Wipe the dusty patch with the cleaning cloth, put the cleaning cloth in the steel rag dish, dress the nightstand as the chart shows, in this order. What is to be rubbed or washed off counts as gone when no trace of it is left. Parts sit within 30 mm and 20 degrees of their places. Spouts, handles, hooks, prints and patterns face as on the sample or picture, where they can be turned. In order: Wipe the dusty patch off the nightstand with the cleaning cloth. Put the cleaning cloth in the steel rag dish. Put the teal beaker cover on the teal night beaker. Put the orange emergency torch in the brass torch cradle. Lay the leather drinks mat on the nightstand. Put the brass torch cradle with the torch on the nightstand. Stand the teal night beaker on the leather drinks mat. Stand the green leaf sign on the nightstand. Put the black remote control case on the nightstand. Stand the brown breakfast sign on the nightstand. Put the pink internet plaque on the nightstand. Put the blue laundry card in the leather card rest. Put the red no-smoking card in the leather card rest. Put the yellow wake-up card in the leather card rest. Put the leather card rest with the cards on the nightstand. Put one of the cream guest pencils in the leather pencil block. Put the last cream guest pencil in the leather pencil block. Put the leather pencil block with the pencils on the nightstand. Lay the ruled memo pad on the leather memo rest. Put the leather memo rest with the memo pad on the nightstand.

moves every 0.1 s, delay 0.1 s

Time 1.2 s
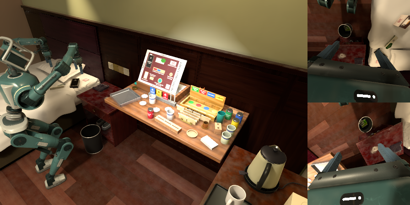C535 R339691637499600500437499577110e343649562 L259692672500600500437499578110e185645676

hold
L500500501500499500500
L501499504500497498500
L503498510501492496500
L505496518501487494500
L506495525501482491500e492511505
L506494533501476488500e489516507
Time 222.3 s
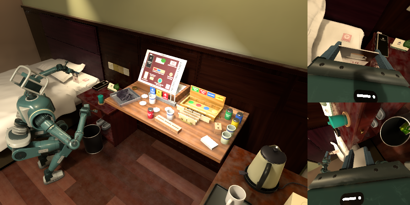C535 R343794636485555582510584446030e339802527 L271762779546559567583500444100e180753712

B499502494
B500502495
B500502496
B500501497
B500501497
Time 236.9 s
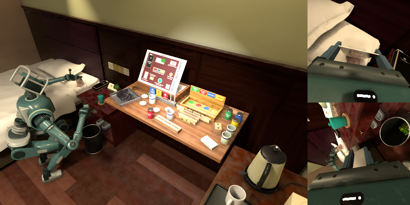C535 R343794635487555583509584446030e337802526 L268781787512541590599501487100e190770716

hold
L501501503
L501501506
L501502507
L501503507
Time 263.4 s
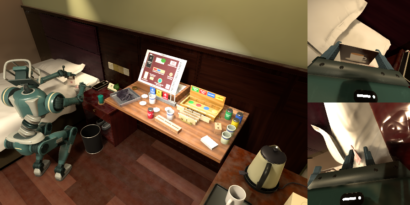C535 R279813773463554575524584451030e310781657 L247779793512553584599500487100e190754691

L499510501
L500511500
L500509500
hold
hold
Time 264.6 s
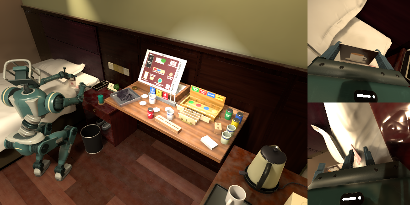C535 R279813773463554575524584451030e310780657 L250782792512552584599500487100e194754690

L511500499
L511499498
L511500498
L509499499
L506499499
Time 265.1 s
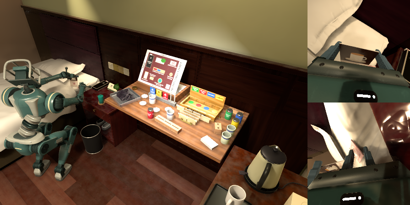C535 R279813773463554575524584451030e310781657 L256782792512552584599500487100e199753690

hold
L498500500e497496501
L495500501e495495502
Le495495501
hold
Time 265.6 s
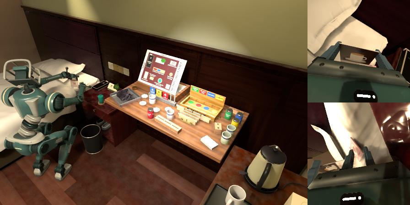C535 R279813773463554575524584451030e310780657 L255782792512552584599499487100e198751690

hold
hold
R500498500501500500500
R500495500503500501500
R500494500504500502500
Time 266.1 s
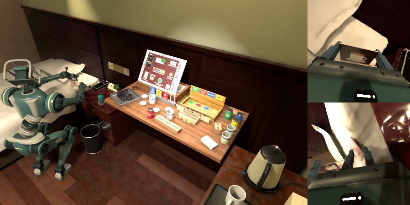C535 R279812773463553576523585453030e311781656 L255782792512552584599499487100e198751690

R500494500504500502500
R500494501504500502500
R500494501504500502500
R500494500504500502500
R499494500504500502500
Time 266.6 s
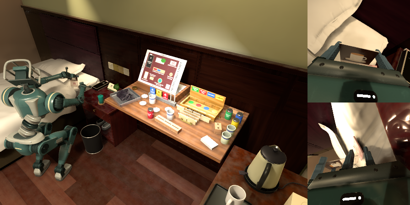C535 R279809773461545580520589460030e312784655 L255782792512552584599499487100e198751690

R499494500504500502500
R500495500504500502500
hold
hold
hold
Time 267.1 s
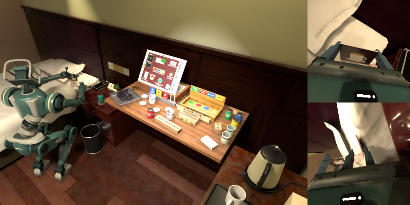C535 R279807773460541582518591463030e313785653 L255782792512552584599500487100e198751690

R500500500500500500493
hold
R500500500500500500493
R500500500500500500493
R500500500500500500493
R500500500500500500494
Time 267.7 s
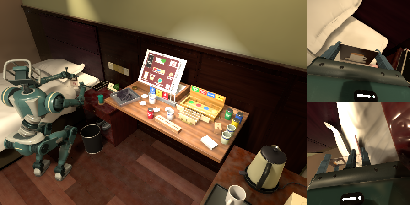C535 R279807773460541582518591463013e313785653 L255782792512552584599500487100e198751690

R500500500500500500495
R500499500500500500497
R500500500500500500497
hold
hold
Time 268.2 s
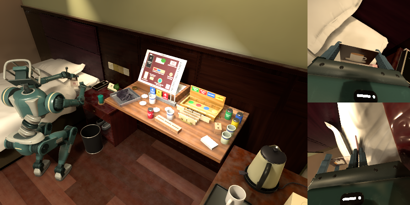C535 R279807773460540583517592464005e313785653 L255782792512552584599499487100e198751690

hold
hold
hold
R500496499 L497497500
R501490498 L493493501
R503482494 L489485502
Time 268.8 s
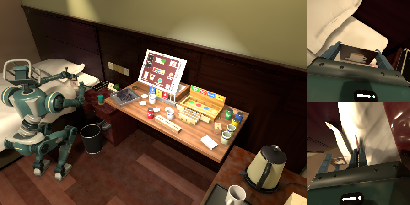C535 R279806773460541582517591463004e314785653 L255782792512552584599500487100e197751691

R506477487 L488479502
R510475479 L491474501
R512475474 L496473500
R511479470500498500500 L499478500
R507484467500496500500 L500486500
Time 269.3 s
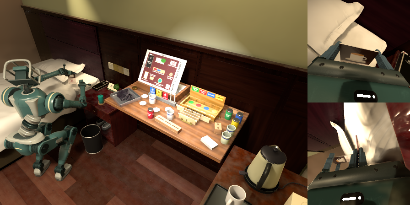C535 R284793762460541582518591463004e324789646 L250769792512552584599499486100e193745691

R502494461500493501500 L500494500
R497503454500491501500 L500497500
R495508448500489500500
R494509444500488500500
R494510443500487500500
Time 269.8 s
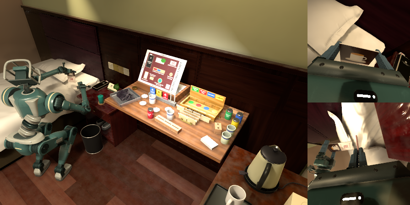C535 R284793737448541575524591467004e337796629 L250767793512552584599499487100e193744691

R493510443500487501500
R493510442500487501500
R494510443500487500500
R494509447500488500500
R495508453499489500500
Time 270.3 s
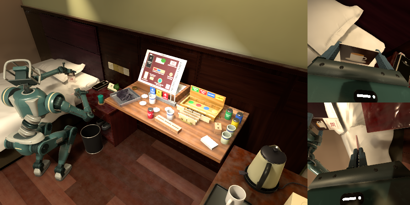C535 R281798707433541562530591473004e348798608 L250767793512552584599499487100e193744691

R496506465500492500500
R498504478500495501500
R499501490
R499500497
hold
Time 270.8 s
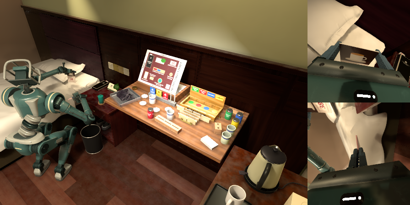C535 R280800697428541556532591475004e352796601 L250767793512552584599500487100e193744691

R500500500
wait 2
R500498500 L500498500
R500492500e501490501 L500491500e501492500
R500483500e501481501 L500482500e501484500
R500476500e501477501 L500476500e501478500
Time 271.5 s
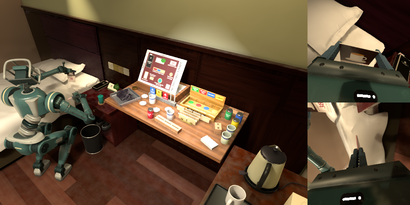C535 R280795697428541556532591475004e352792601 L250762793512552584599499487100e193741691

R500475500e500478502 L500476500e501477500
R500476500e500479501 L500476500e500477500
R500478500e500479500 L500478500e500478500
R500484500e499480499 L500484500e500482500
R500492500e499487498 L500492500e500489500
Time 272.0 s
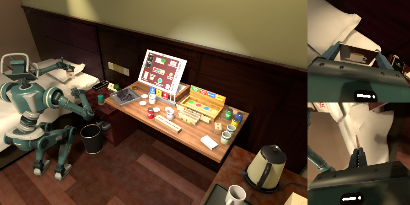C535 R280784697428541556532591475004e352781601 L250751793512552584599499487100e193729691

Re499495499
hold
hold
hold
hold
B498497499
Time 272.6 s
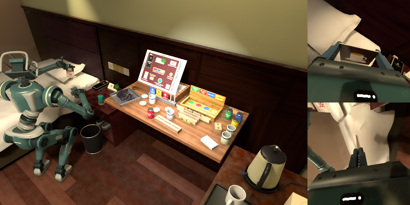C535 R280784697428541556532591475004e352780601 L250752793512552584599499487100e193729691

B494492496
B489486493
B484480490
B479475487
B476471485
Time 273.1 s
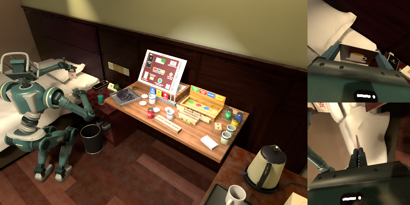C535 R289784688430541558531591474004e359780589 L263752784514552584599499484100e203729685

B473468484
B472465483
B470464482
B470464481
B471465482
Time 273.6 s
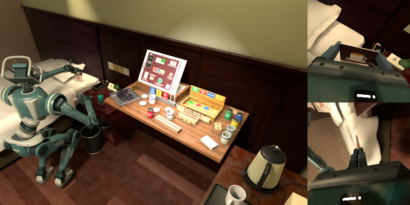C535 R310784665433541563529591472004e373780563 L290751763519552583597500477100e223729668

B473467483
B476470485
B479474487
B483479489
B487484492
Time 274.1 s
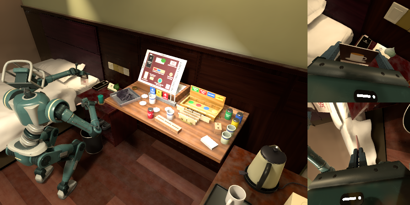C535 R327784645437540566528591470004e383780540 L312751744524552582596500472100e239729653

B492490495
hold
hold
hold
R504501501500502500500 B500499500
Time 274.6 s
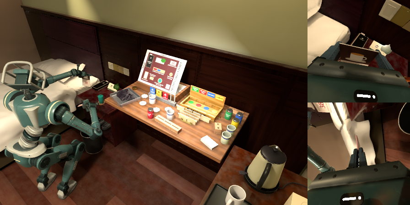C535 R328784643438541567527591470004e385780537 L314751742525552582596499471100e242728651

R510502503500504500500
R520504506501508500500
R529506509501512500500
R536508510501515500500
R541508512501517501500
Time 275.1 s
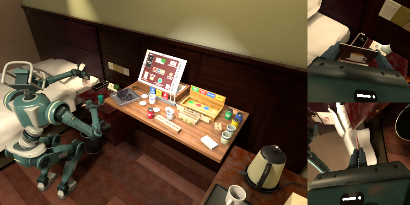C535 R342787647452540578521592466004e385780532 L314751742525552582596499471100e242728651

R543508512501518501500
R543508512501518500500
R544508512501518500500
R544509512500518500500
R544509511500518500500
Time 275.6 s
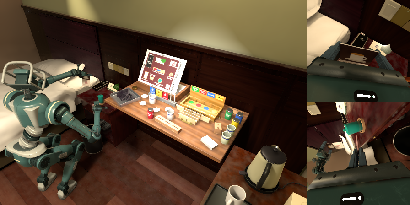C535 R366792653479539590509592462004e382783530 L314751742525552582596499471100e242728651

R543509510501518500500
R539508509501517500500
R533506508501514500500e488510507
R524504506501510500500e493506506
R515502504501506500500
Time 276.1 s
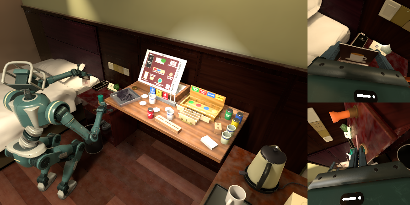C535 R383795657501537593499593463004e376788532 L314751742525552582596500471100e242729651

R507501502500503500500
hold
hold
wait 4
R499500499
hold
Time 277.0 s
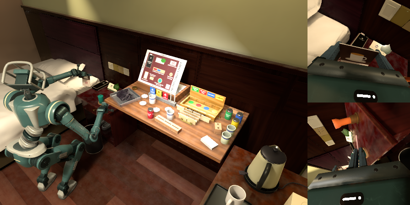C535 R384795657503538593499593462004e375789533 L314751742525552582596499471100e242729651

hold
hold
R499503499
R499508498
R499515497
R498521497
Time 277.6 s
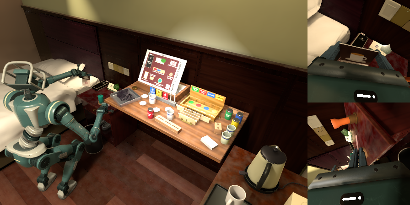C535 R383799656503538593499593462004e374790532 L314751742525552582596499471100e242729651

R498522498
R500519500
R500514500
R500509500
R500504500
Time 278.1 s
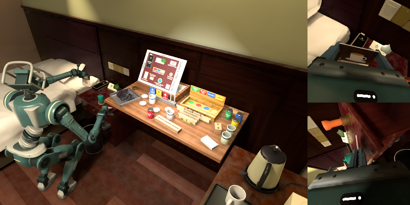C535 R383807656503537593499593463004e372791531 L314751742525552582596500471100e242729651

hold
hold
R500500500500500500531
hold
hold
hold
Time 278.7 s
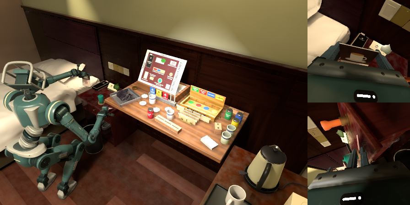C535 R383808656503538593499593462020e372791531 L314751742525552582596500471100e242729651

hold
hold
hold
R500500500498500500500
R500501501495500500500
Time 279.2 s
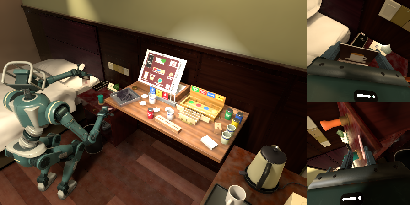C535 R383808656503539592499592461035e372791531 L314751742525552582596500471100e242729651

R501501503492500500500
R501502504488500500500e507496516
R500502505486501500500e508494519
R500502504485501500500e508493521
R501503503484500501500
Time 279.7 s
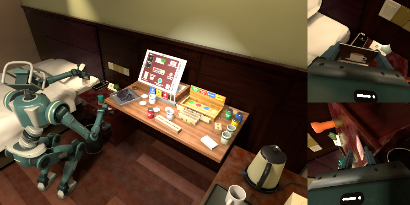C535 R383809658503557582498582443035e375789539 L314751742525552582596500471100e242728651

R501504501484500501500
R501504499485500501500
R500504498486500500500
R500503496488500500500
R499502494490500500500
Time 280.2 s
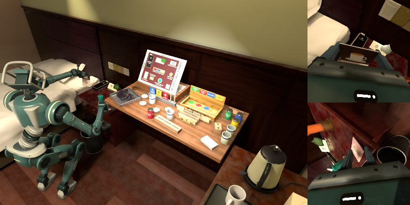C535 R383811657502577564498564424035e378785549 L314751742525552582596500471100e242728651

R499501490492500500500
R500501487494500500500
R500500491
hold
hold
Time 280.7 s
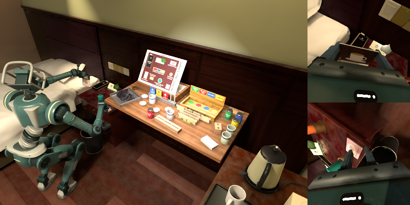C535 R383811653502582558498558418035e379784549 L314751742525552582596499471100e242728651

R500500500
R500499500 L499500500
R500494498 L494499498500499500500
R500487496 L485499497500498500500
R499476494 L471498494500496500500
R498467492499500501500 L458497492500495500500
R494460492497500501500 L449496490500494500500
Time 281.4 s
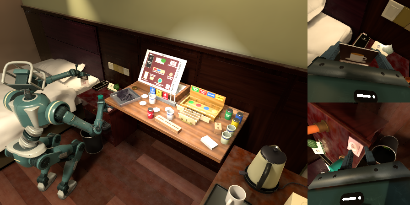C535 R382804651502582557498558418035e382782548 L306751740521552583597500475100e229729653

R489457493495500500500 L445496490500493500500
R483455495493500500500 L443496489500493500500
R478453497492500500539 L442495489500493500500
R476452498491500500500e510470536 L442496488499493500500
R476453497490499500500e515458534 L442496488499492500500
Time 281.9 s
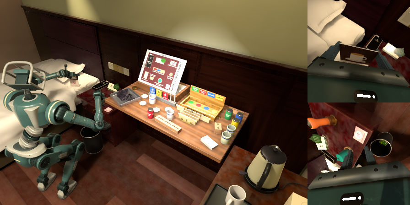C535 R374780648502588548498548412041e386772562 L277748734511552585599500487100e203730651

R477452497490499500500e515451532 L442496489500492500500
R477452497490500501500e511448531 L442495489500493500500
R477453497490500501500e507448528 L442496489500493500500
R476452497490500501500e502446527 L443495488500492500500
R476451497491499500500e497443526 L443495488500492500500
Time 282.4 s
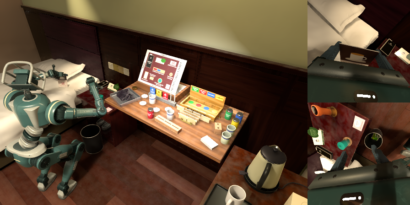C535 R361752647501596530498530404074e391744578 L243746727498552586600500502100e181729642

R476451497491499500500e496440519 L443495488500493500500
R477451497491500501500e493435515 L442496489499493500500e480496485
R477451498491500501500e488433511 L443496489499493500500e468496472
R476451498491499501500e482434508 L443497488500493500500
R475450497491499501500e476435505 L442494487501493500500
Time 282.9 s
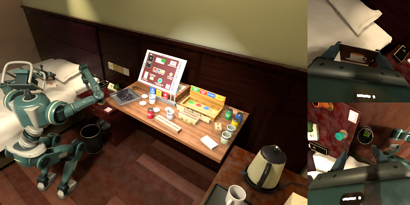C535 R348727645500599512499512401074e385711586 L213744721487552584599499515100e163727627

R478455497491500500500e473441501 L443496488500493500500
R481461498492500500500e471448499 L443496488500493500500
R486470498495499500500e477462497 L442495488500492500500
R491482499497499500500e484477497 L444495488500493500500
R497492500e493490498 L448496489500493500500
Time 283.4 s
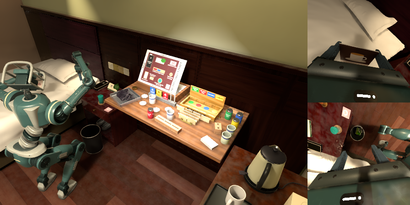C535 R340709644501600501500501400074e373687585 L185742715477552582596499527100e152726610

L452496490500494500500
L465497492500495500500
L478498495
L491500498
hold
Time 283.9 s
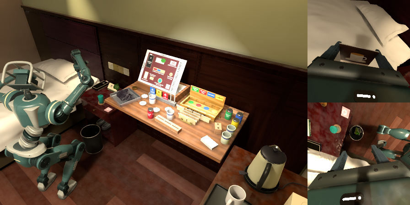C535 R339708644501600500500500400074e372687585 L167740711471552580594499534100e148725601

hold
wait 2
B500499498
B503496491
R500500499 L500499500 B507492481
B512487470
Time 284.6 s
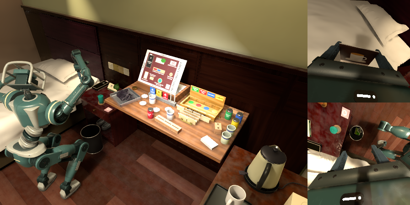C535 R343708643501600500497500400074e375687583 L173741714473552581595499532100e152725605

B515482461
B518477452
B521473444
B524469437
B526466431
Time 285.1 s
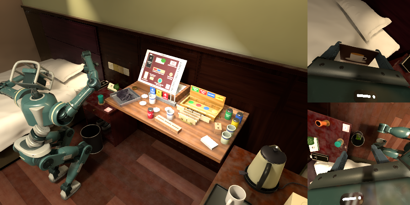C535 R371708634501600500481500402074e396687568 L214740731486552584599499516100e180725630

B527464425
B528462422
R500500500 B529461419
B530460417
B530459417
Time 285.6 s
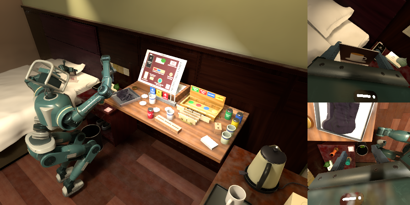C535 R421708603500600500452500412074e422687536 L302740745513552584599499485100e233725657

B530460418
B529461420
B527464424
B526466429
B524469436
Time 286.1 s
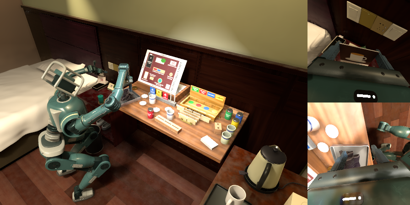C535 R456708563500600500429500430074e438687498 L382740732536552577591499458100e292725668

B522472442
B518476450
B515481459
B512485469
B509490478
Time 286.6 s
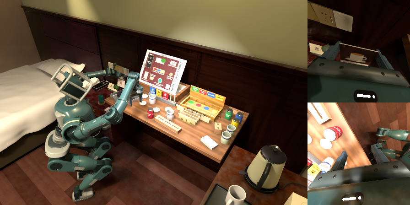C535 R471708536500600500418500442074e443687474 L425740715549552570583499444100e327725667

B505495488
hold
hold
hold
hold
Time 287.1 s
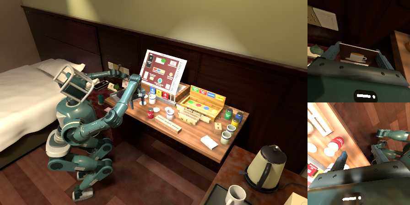C535 R473708531500600500417500445074e443687471 L433740712551552569581499441100e331725666

hold
L499504504
L499509509
L498518517
L497525524
L496532532
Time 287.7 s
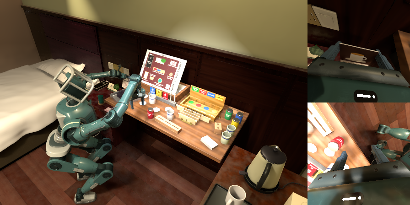C535 R473708531500600500417500445074e443687471 L432746717551552569581499441100e331725666

L496535535
L496538536
L495537535
L495534533
L497529528
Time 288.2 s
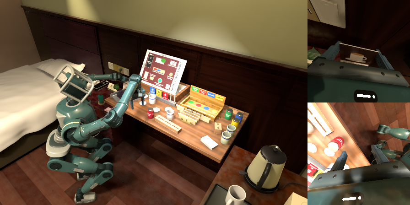C535 R473708531500600500417500445074e443687471 L430766737551552569581499441100e335726667

L498521520
L499513512
L498506505
hold
L500499500
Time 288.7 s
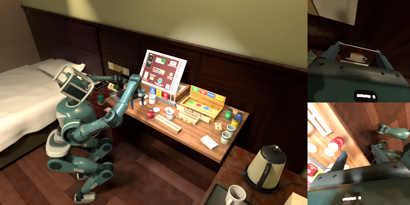C535 R473708531500600500417500445074e443687471 L429773743551552569581499441100e339728668

hold
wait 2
L500504499
L501509499500500501500
L501517499
L500522499
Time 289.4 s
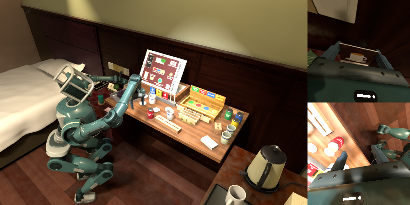C535 R473708531500600500417500445074e443687471 L430775743551552569581500441100e340728668

L499523500
L500519500
L500514499
L500509500
L500504500
